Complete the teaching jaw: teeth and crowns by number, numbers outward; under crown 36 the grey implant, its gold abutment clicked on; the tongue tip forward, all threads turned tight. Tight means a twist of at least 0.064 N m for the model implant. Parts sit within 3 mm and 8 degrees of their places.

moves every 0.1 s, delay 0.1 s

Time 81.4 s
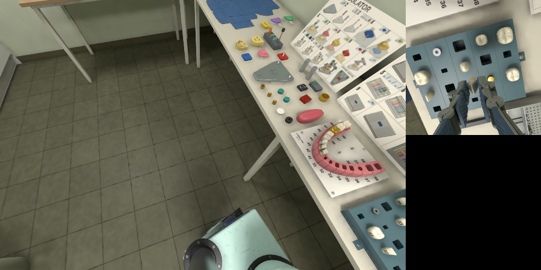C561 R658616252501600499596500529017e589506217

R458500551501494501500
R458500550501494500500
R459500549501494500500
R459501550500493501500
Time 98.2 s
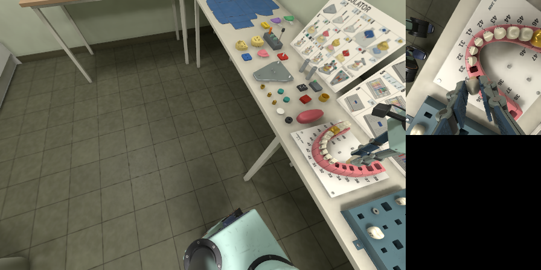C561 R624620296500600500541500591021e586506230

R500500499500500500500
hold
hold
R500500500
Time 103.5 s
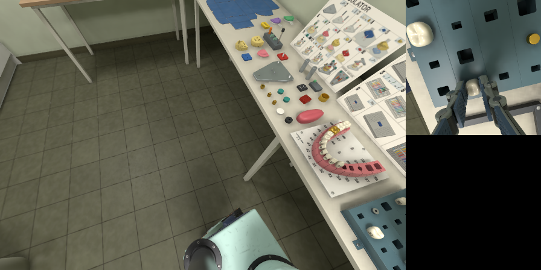C561 R650639226499600499596501529022e590507209

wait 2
R500490500
R500480500
R500468500
R500462502
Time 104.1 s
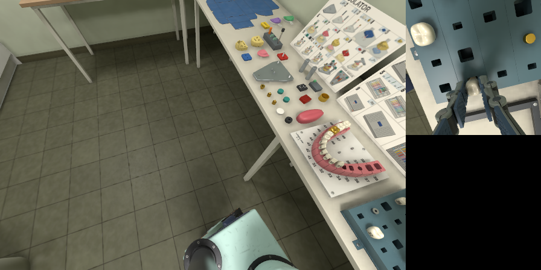C561 R650634226500600499596501529021e587506209

R497462508500497500500
R494468517500492500500
R491478533500485500500
R487489548500480501500
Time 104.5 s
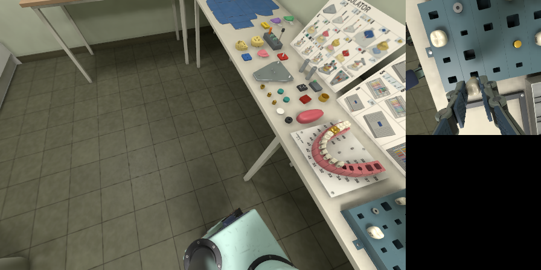C561 R649619230500600500594500534021e577501211

R484496556500476501500
R483499557500475500500
R482500558501475500500
R483501558501475500500e511505509
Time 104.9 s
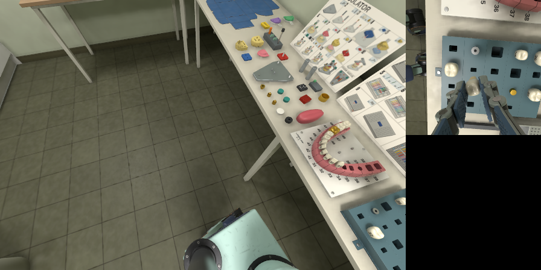C561 R642616252500600499578501563021e576501217

R483501558501475500500
R483503557501475500500
R483505556501475500500
R485507552501477500500
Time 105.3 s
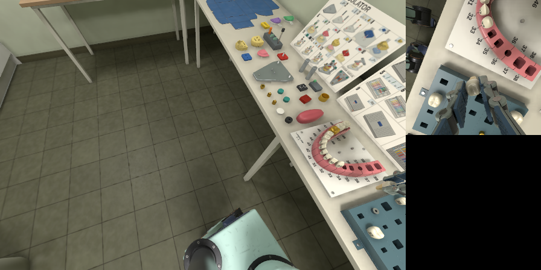C561 R635616277500600499549501587021e582503222

R489509539501483500500
R493510524501489500500
R497507511501495500500
hold
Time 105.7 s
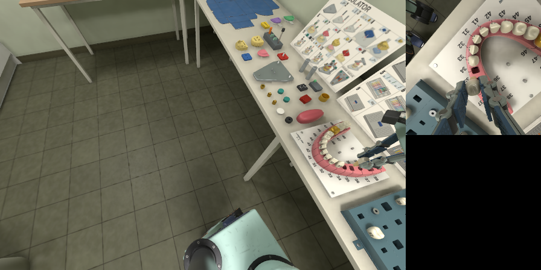C561 R629620294500600499524501597021e589508229

R500500500
hold
R500502500
R500511500
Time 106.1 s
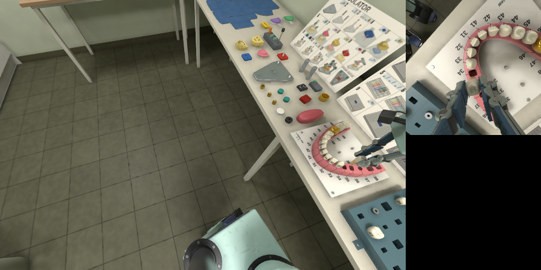C561 R629621295500600500523500597021e589508229

R500521499500500501500
R500526499
R500525500
R499520501
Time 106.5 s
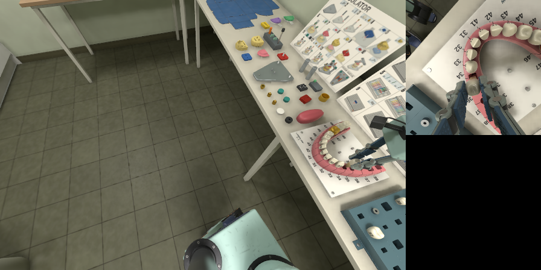C561 R629628295499600500523501597021e593511231

R500514500
R501509499
R500506500
hold
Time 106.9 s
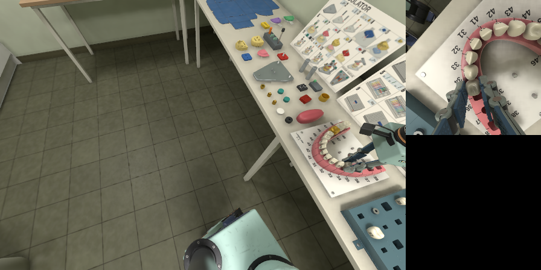C561 R629635295499600500523500597021e596513233

R500501500
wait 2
R500501500500500500510
R500501500500500500507
hold
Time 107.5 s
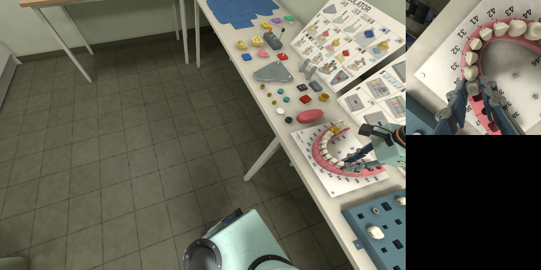C561 R629636295499600500523500597023e596513233

hold
R500496500
R500490500
R500481500
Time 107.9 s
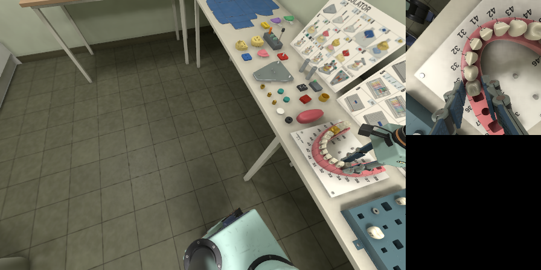C561 R629635295499600500523500597029e596513233

R500474500
R502475495500503500500
R504482487500507500500
R508490472500515500500
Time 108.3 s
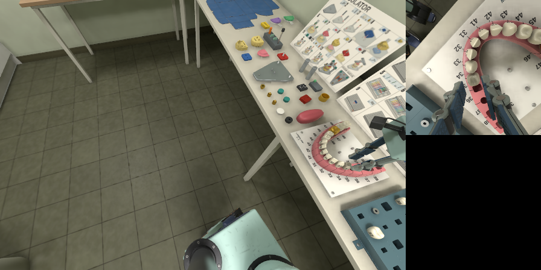C561 R629626294500600500524500597029e591509230

R514497453499524500500
R518502441499530500500
R519507439500533500500
R516511447500529500500
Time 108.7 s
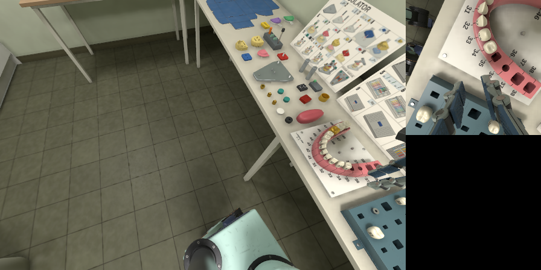C561 R635624277500600500554500584029e585505223

R510514464499519500500
R505512481499510500500
R502506493
hold
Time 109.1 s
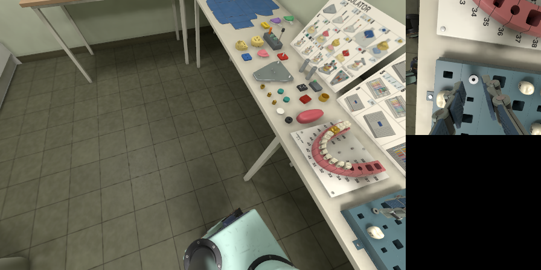C561 R640629260500600500577500564029e584504219

hold
R500500501
R500507501500500500500
R500519500
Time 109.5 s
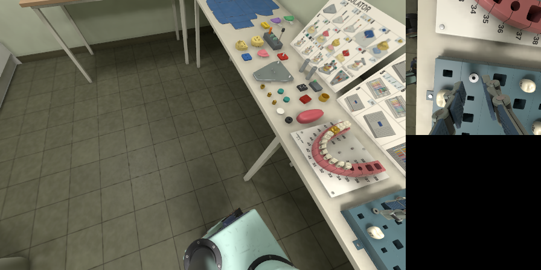C561 R640629259500600500577500563029e584504219

R500524500
R500520500
R500513500
R500507500
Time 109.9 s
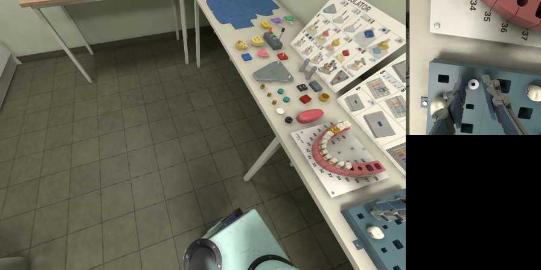C561 R640637259499600500577501563029e590507220

R500504500500500500481
hold
hold
hold
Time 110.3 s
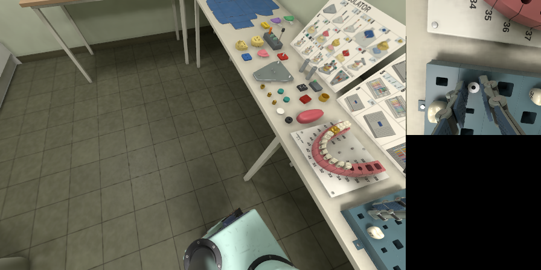C561 R640640260499600500577501563017e591508220

hold
hold
R500500500500500500504
hold
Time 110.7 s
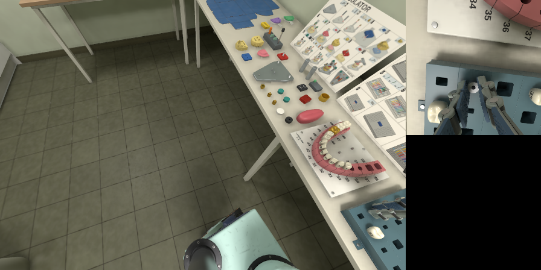C561 R640640259500600500577500563016e591508220

hold
hold
hold
R500491500
R500481500
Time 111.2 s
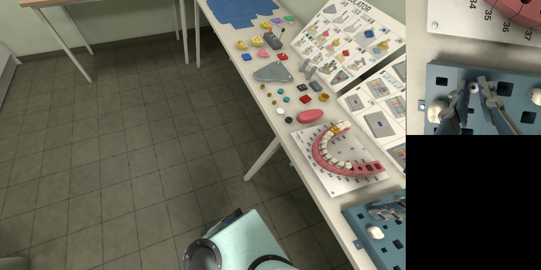C561 R640639259499600500577501563016e591508220

R500470500
R500464501500499500500
R500464506500495500500
R501468514500488500500
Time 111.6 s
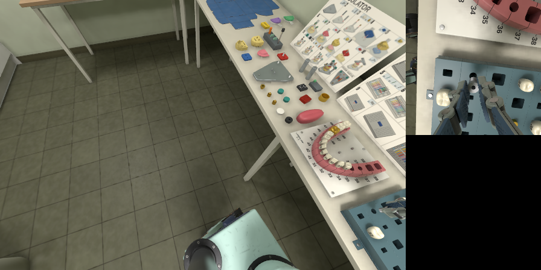C561 R640626260500600500576500564016e584504219

R502479526500476500500
R503489537500465501500
R504498543500459500500
R504503545500457500500
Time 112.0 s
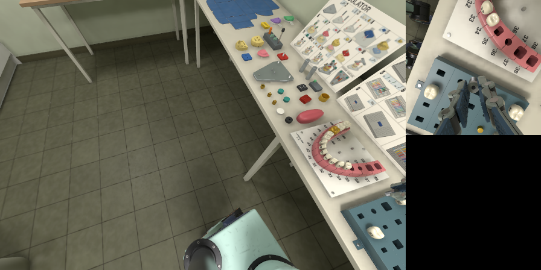C561 R641618272500600500545501589016e583504220

R503508544500458500500
R503513541501461500500
R503518531501471500500
R501519519501482499500
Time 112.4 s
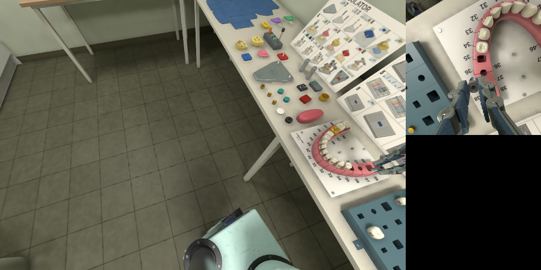C561 R642622290499600499487501599016e596512226

R500512509501492499500
R500504502
hold
R500500499500500500500
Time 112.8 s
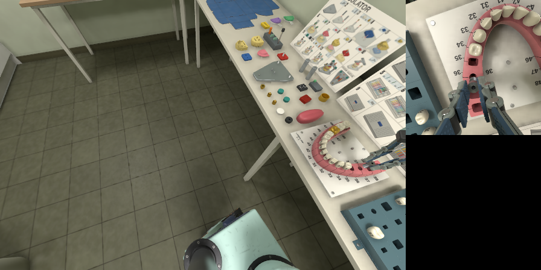C561 R642626294500600500476500597016e600516229

R500500499
R500504500
R501509500
R500511500
R500511500
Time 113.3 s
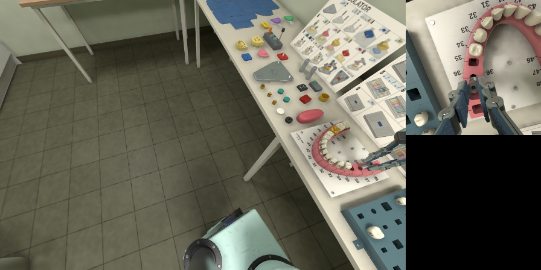C561 R642628294500600499476501597016e601516229

R500512500
R500512500
R500510500
R500507500
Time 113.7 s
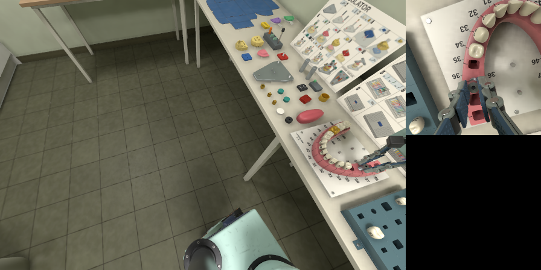C561 R642633294500600499476501597016e603518230

hold
hold
hold
R500500500500524500500
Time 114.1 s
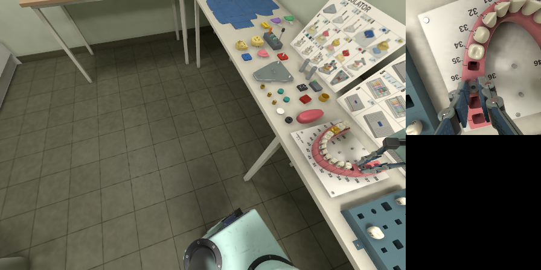C561 R642635294500600500476501597016e604519230

R500500500500547500500
R500500500500556499500
R500500500500556499500
R500500500499556500500
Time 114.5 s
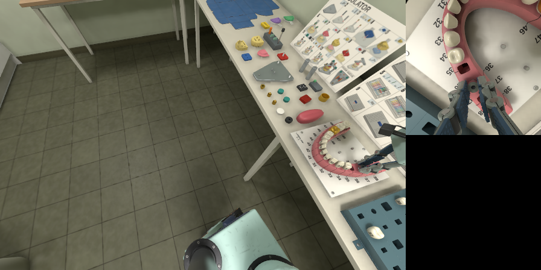C561 R642635294500600500540500592016e600517234

R500500501499557500500
R500500501500557500500
R500500501500557499500
R500500501500556499500
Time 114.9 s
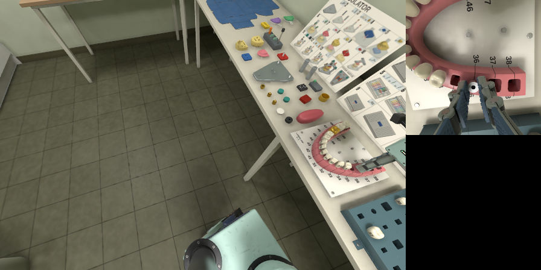C561 R642635294500600499595500531016e596515240

R500501501500556500500
R500501501500556500500
R500501501500557500500
R500501501500556499500
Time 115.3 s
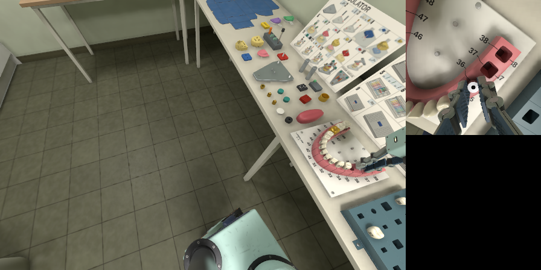C561 R643635294500600499587500450016e591514245

R500501500500556499500
R500501500500556500500
R500501500500557500500
R500501500500556500500
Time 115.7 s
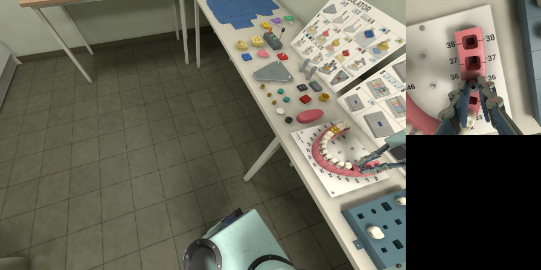C561 R643635294499600499520499402016e587514250

R500501500500556500500
R500501500500557499500
R500501500500557499500
R500501500500556500500
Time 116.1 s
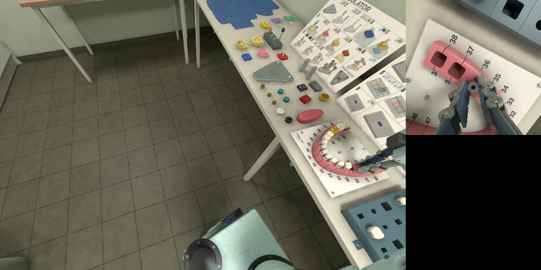C561 R643635294500600500440500420016e583514255

R500501500500556500500
R500501500499556500500e493503510
R499501500499556500500
R499501500500556500500
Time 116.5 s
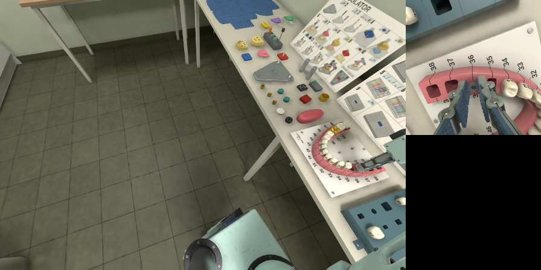C561 R643635294500600500400500491016e579515259

R499501500500553500500
R499501500500533500500
R499501500499512500500
hold
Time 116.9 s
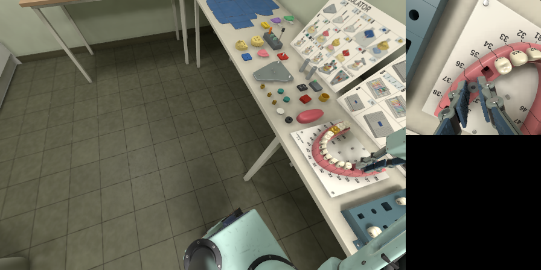C561 R643635294501600500413500550016e576516264

hold
R499501500500500500510
R499501500500500500509
hold
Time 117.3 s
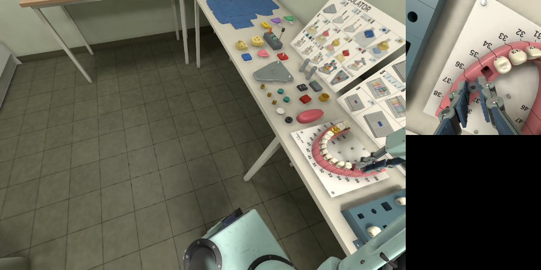C561 R642635293500600499414501551018e576516264

hold
R501500500500495500500
R501499500500476500500
R501499500501455500500
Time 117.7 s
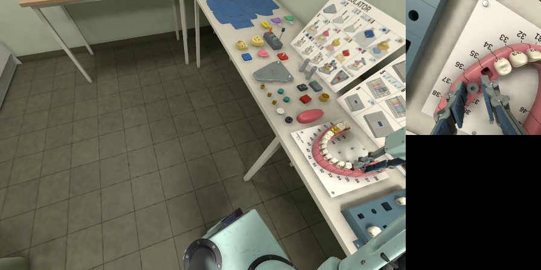C561 R642636294500600499410501544025e576516264

R501499500501445500500
R500499500500442500500
R500499500500443500500
R500500500500443500500
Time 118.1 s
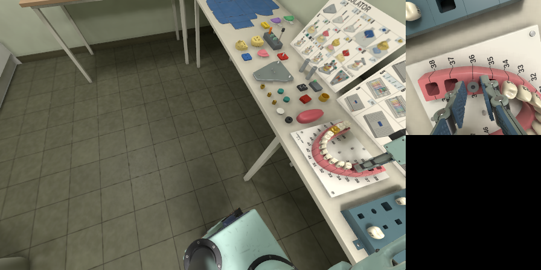C561 R642635294500600500406500465025e580514259

R501500500500443500500
R501500500500442500500
R500500500500443500500
R500500500500443501500
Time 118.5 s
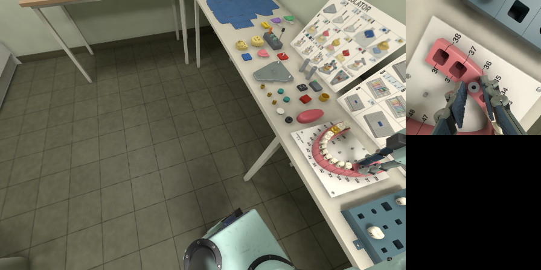C561 R643635294500600500465500406025e584514253

R500500500500443501500
R500500500500443500500
R500500500500443500500
R500500500500442500500
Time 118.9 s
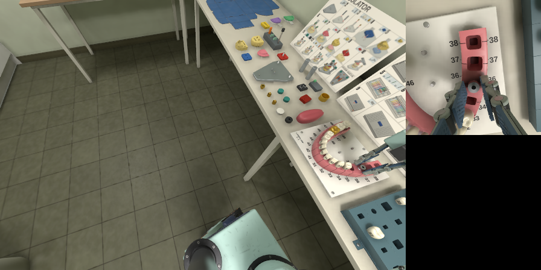C561 R643635294500600499547499412025e588514249

R500500500500442500500
R499500500500443500500
R500500500500443501500
R500500500500442501500
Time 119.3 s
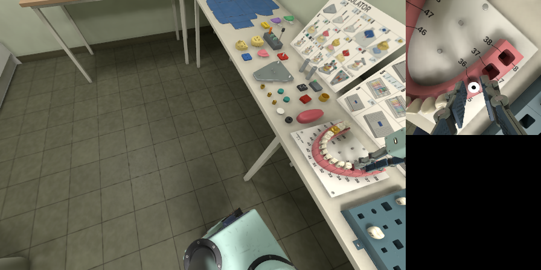C561 R642635294500600499597500478025e592514244

R500500500500442500500
R499500499500443500500
R500500499500443500500
R501500500500447500485
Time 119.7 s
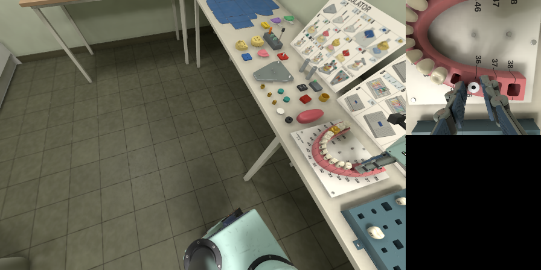C561 R642635294500600499580501559025e597515238

R500500500500466500500
hold
hold
hold
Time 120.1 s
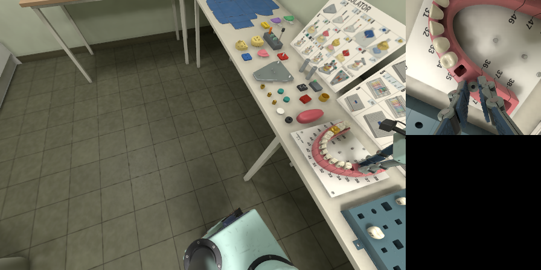C561 R642635294501600499550501587016e599516235

R500500500500500500494
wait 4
R500500501500524500500
R500501501500548500500
R500501501500557500500
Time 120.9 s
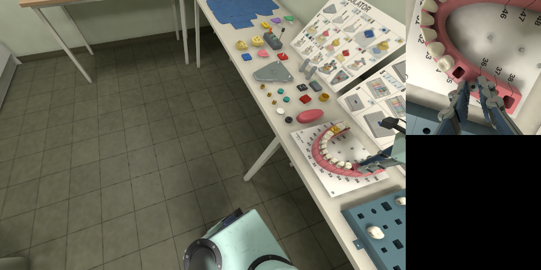C561 R642635294500600499569501572016e598516236

R500501501500557500500
R500501501500558500500
R500501501500557500500
R500501501500556500500
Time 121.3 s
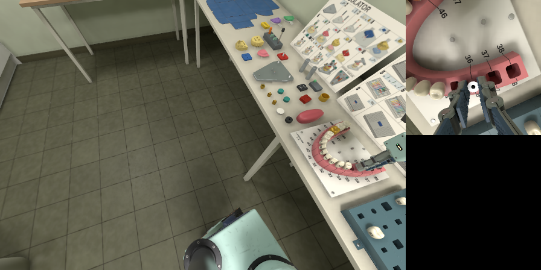C561 R643635294500600499600500495016e594514242

R500501501500555500500
R500501501500542500500
R500501501500527500500
R500501501500520500500
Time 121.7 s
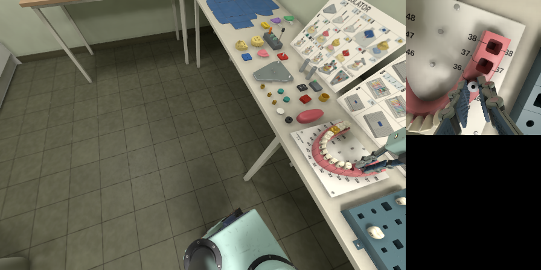C561 R643635294499600499573500432016e590514246

R500501501500518499500
R500501501500518499500
R500501501500521500500
R500501501500535500500
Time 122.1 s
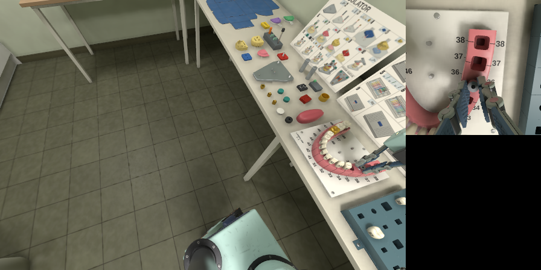C561 R643635294500600499551500414016e589513248

R500501501500549500500
R500501501500556500500
R500501500500557500500
R500501500500557500500
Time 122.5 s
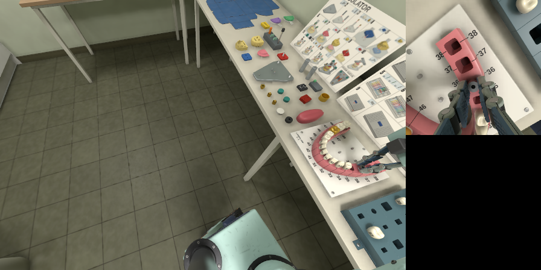C561 R643635294500600500481500402016e585514252

R500501500500557500500
R500501500500557500500
R500501500499558500500
R500501500499558500500
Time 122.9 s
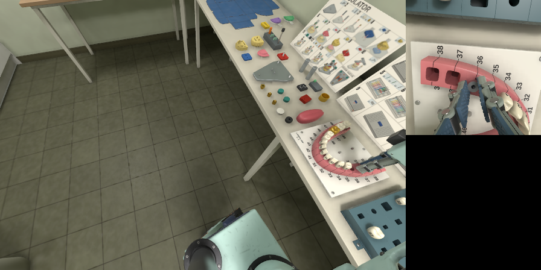C561 R643635294500600500414500450016e581514257

R499501500500558500500
R499502500500557500500
R499502500499553500500
R499501500499534500500
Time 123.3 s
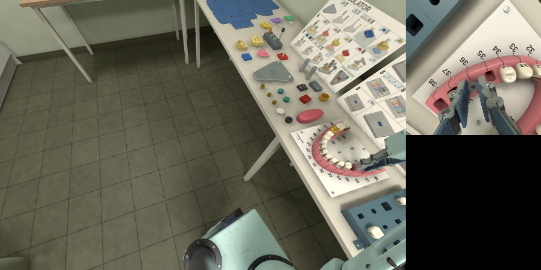C561 R643635294500600500405500532016e577515262

hold
hold
hold
R499501500500500500510
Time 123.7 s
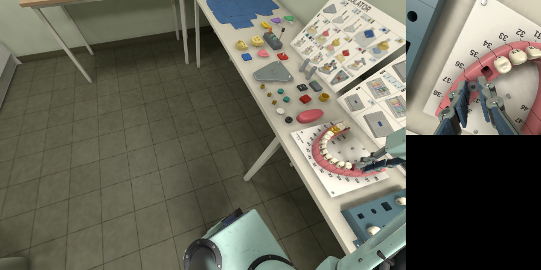C561 R643635294501600500414501550016e575516265

R499501500500500500509
hold
hold
R501500500500487500500
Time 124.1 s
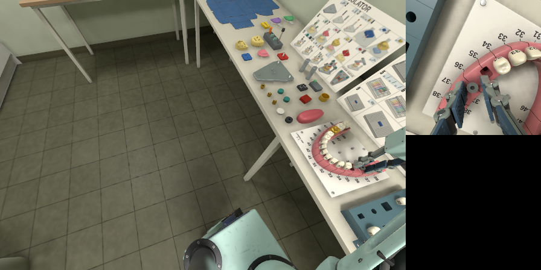C561 R642636294501600500414501551025e575516265

R501500500500464500500
R501500500500448500500
R500500500500443500500
R500499500500442500500
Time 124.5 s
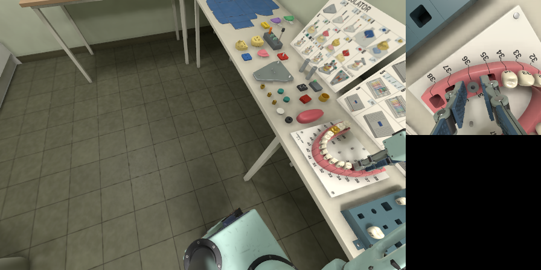C561 R642636294500600500400500497025e578515262

R500499500500443500500
R501500500500443500500
R501500500500442500500
R500500500500443501500
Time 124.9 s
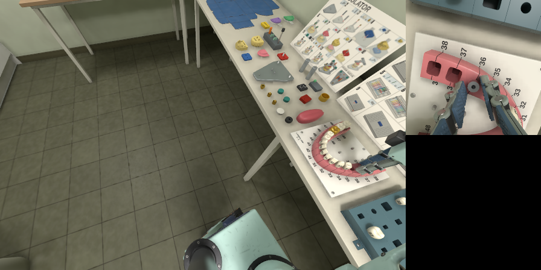C561 R643636294500600500437500422025e582514256

R500500500500443501500
R500500500500443500500
R500500500500443500500
R500500500500443500500
